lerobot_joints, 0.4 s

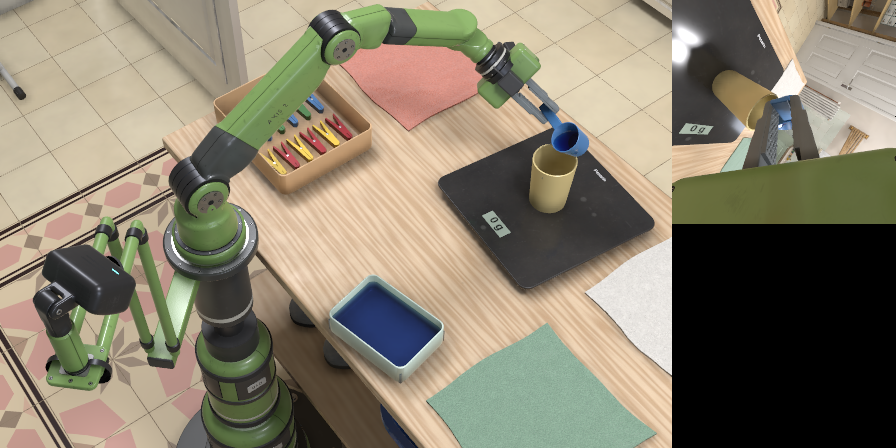R joints -40 49 69 -79 55 -40, 578 285 1030, 77 -22 -60, 63 37 68, 17. Camera 450 -1051 2369, -13 61 -78, 99 16 -4
{"j1.pos": -40.3, "j2.pos": 49.5, "j3.pos": 68.7, "j4.pos": -79.4, "j5.pos": 55.3, "j6.pos": -40.2, "grip.pos": 16}

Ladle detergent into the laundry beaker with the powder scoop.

{"j1.pos": -40.6, "j2.pos": 47.8, "j3.pos": 76.0, "j4.pos": -90.7, "j5.pos": 51.4, "j6.pos": -22.4, "grip.pos": 0}
